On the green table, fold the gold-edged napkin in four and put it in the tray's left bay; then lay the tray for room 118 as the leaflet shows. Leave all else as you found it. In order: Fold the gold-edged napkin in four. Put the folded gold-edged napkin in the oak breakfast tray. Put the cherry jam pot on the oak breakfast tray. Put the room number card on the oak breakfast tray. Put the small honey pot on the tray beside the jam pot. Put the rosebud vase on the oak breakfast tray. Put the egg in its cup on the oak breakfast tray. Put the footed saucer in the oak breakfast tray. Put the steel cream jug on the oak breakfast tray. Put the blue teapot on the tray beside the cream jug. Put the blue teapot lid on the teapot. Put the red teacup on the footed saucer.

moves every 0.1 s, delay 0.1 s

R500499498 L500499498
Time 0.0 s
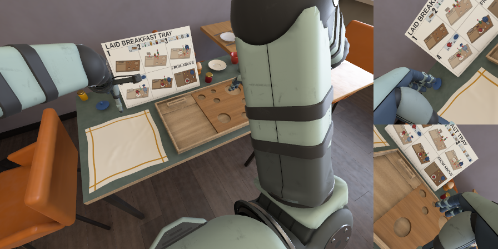C552 R547598354500600500455500589081t513490603i518589604m503590605r489590602e525513296 L444593344500600499545499411081t513510603i518411604m503411605r489410602e445516257 E474553

Re505497497
Re512491492
Re518487489
R499499499e521487488
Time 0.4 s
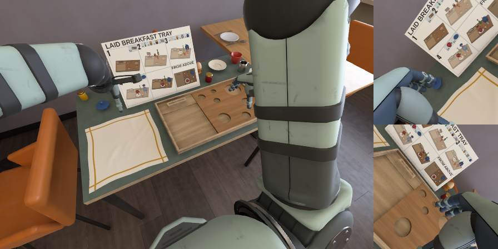C553 R547598354500600500454500589081t513490603i518589604m503590605r489590602e527511295 L445593344500600499545499411081t513510603i518411604m503411605r489410602e445516257 E474553

R493502499t500503501i500497501m500497500r500497500e512492491 L496504497t500497501i500503501m500503500r500504500
R484506498t500507501i500493501m500493500r500493500 L489511494t500494501i500507501m500507500r500507500
R472510498t500510501i500490501m500490500r500490500 L479520490t500490501i500510501m500510500r500510500
R460514498500501500500t500511500i500490500m500489500r500490500 L471528486501501500500t500489500i500510500m500511500r500510500
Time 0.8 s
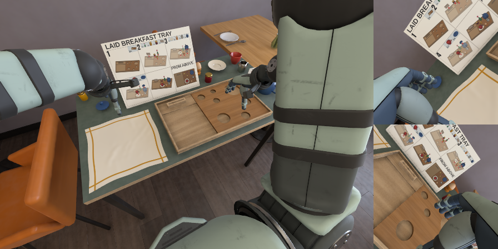C552 R542600354500600500455500589077t513495605i518583606m503585605r490585602e531508291 L441596342500600499545499411078t513506604i518417606m503415605r490415602e442516258 E474553

R454517497t500510500i500490500m500489500r500490500e469510497 L467533484t500489500i500510500m500511500r500510500
R453518497t500510500i500490500m500489500r500489500e469511495 L467534483t500489500i500510500m500511500r500511500
R454519497501501500500t500505500i500497500m500498500r500494500e476509494 L468534483500501500500t500495500i500503500m500502500r500506500
R455519497t501517499i500492500m500496500r500495500e485504495 L468534483t501483498i500509499m500505499r500504500
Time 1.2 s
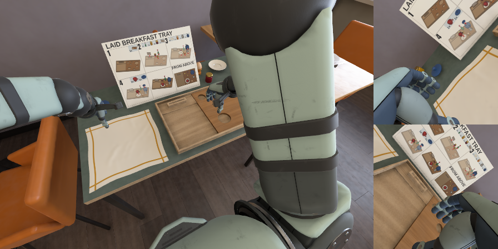C552 R526607353500600500455500589054t513506605i518572606m503573605r490573602e519512289 L430609336500600499544499410054t513494605i518428606m503428605r490427602e433519257 E474553

R454519497500501500500t500502500i500499500r500499500e490503497 L468534483t500499500i500501500m500502500
R453519498t500506500i500496500m500496500r500499500e492505501 L469533484500501500500t500494500i500504500m500504500
R453519498t499495500i500501500m500498500e493507504 L471531485t499505500i500499500m500501500r500501500
R453518498501501500500r500499500e494508508 L474527487i500499500
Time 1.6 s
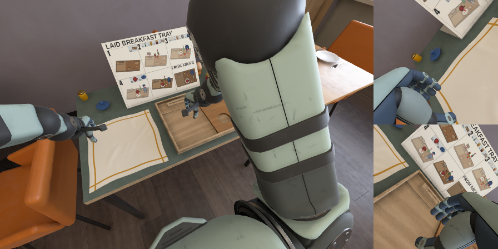C552 R503617352500600500456500590041t513514605i518567606m503568605r490569602e514514287 L414626329500600499542499409041t513486604i518433605m503432605r490431602e421525258 E474553

R454518498e494510513 L479522489t500504500
R455519498e494513517 L485515492501501501500
R457519498500501500500e495516520 L492509495
R459517498e495518521 L498503497
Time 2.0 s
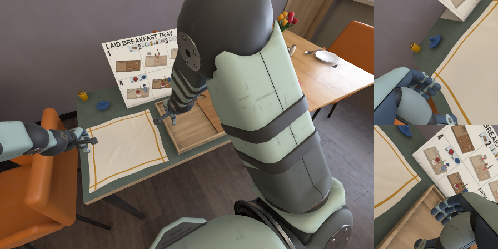C552 R484625351500600500457500590045t512511604i518568606m503568605r490569602e512518292 L406634325500600500542500409045t513489604i518432605m503432605r490431602e414531258 E474553

R462516498e495520522
R465515498e493522520
R471512499500501500500e492520514
R479508499e492516509
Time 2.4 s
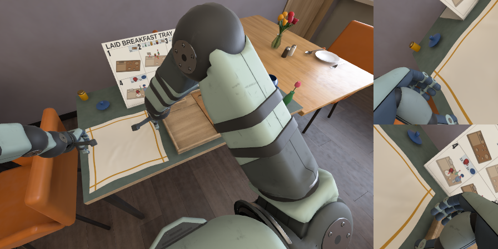C552 R465633350500600499458500591045t512511604i518568606m503568605r490568602e509526300 L406635324500600500541500409045t513490604i518432605m503432605r490431602e413531257 E474553

R488505499501500500500e496511507
hold
hold
hold
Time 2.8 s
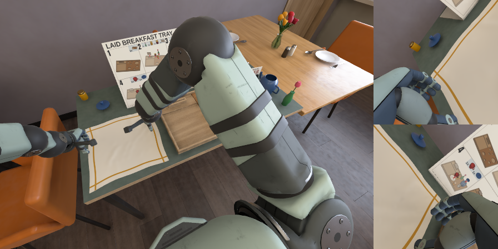C552 R460635350500600500458500591045t512511604i518568606m503568605r490568602e507530303 L406635324500600500541500409045t513490604i518432605m503432605r490431602e413531257 E474553

R501499499 L501499500
hold
hold
R502499498 L502499499
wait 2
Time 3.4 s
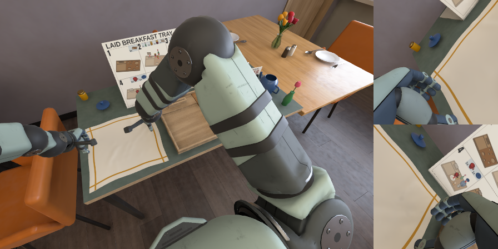C552 R461635349500600500458500591045t512511604i518568606m503568605r490568602e507530303 L406635324500600500541500409045t513490604i518432605m503432605r490431602e413531257 E474553

R501499500
hold
R501501499 L501500500
R502508498500501500500 L501507500
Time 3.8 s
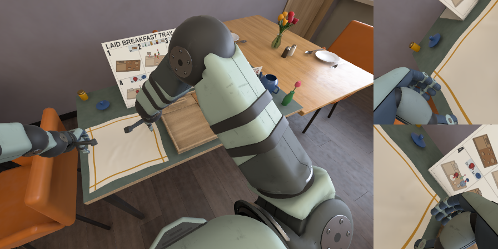C552 R461635349500600500458500591045t512511604i518568606m503568605r490568602e507530303 L406635324500600500541500409045t513490604i518432605m503432605r490431602e413531257 E474553

R502516497e497514510 L502516501500501500500
R502520498500501500500e500518515 L502519501500502500500
R502519499500502500500e498517513 L502519501
R502515499 L502515500
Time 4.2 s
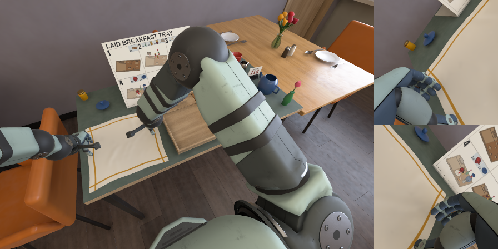C553 R461642349500600500460500592045t512511604i518568606m503568605r490568602e507534306 L406642325500600500540500408045t513490604i518432605m503432605r490431602e413535260 E474553

R502512498 L501511499
R501510499 L501510498
R500509499 L501509499
R501506500 L501505500
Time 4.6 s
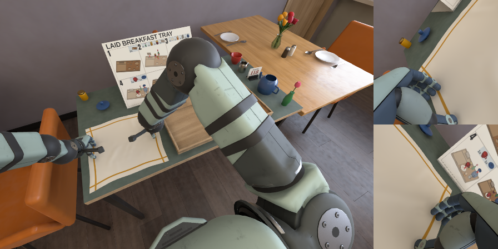C552 R461648349500600500461500592045t512511604i518568606m503568605r490568602e505539309 L407648325500600500540500408045t513490604i518432605m503432605r490431602e412540263 E474553

hold
R501501499 L501502499
Rm500501500 Lt500499500
hold
Lt500498500
R501502499t500502500i500498500m500499500r500498500 Lt500497500i500502500m500501500r500502500
Rt500505500i500495500m500495500r500495500 Lt500494500i500505500m500504500r500505500
